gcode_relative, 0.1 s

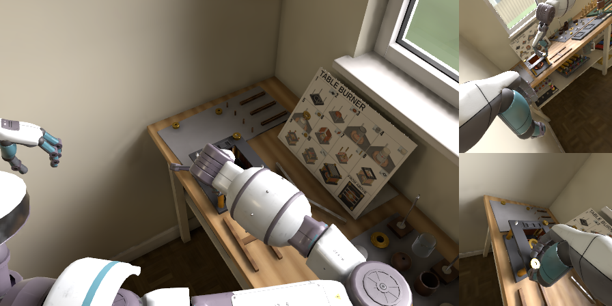R 599 -304 134, -1 -1 -100, 99 -12 0, 24, tips 22 36 153, 34 81 154, 9 80 153. L 499 177 256, 1 0 -100, -50 86 -1, 58, tips 21 -19 153, 30 -97 154, 6 -97 155. Base. Camera -123 -447 1100, 66 10 -75, 15 -99 0

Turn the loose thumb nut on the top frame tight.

T1 G91 G1 X-0.1 Y-0.4 Z0.5 A0.1 B-0.1 C8.1 S24.0
T2 G91 G1 X0.0 Y0.0 Z0.0 A0.0 B0.0 C0.0 S57.7
